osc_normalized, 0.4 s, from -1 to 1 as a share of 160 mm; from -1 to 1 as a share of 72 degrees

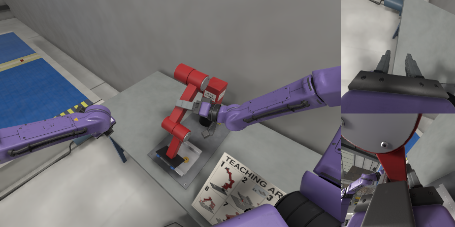R 530 -204 314, 73 66 -17, 34 -57 -75, 44. L 596 131 197, 50 13 -86, 50 -85 16, 42. Base. Head -18 48. Camera 124 -25 748, 64 -21 -74, -31 -95 0

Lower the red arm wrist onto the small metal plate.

[0.000, 0.000, 0.000, 0.000, 0.000, 0.000, 0.27, -0.299, -0.354, 0.090, 0.038, 0.053, -0.303, -0.53, 0.000, 0.000, 0.000, 0.000, 0.000]
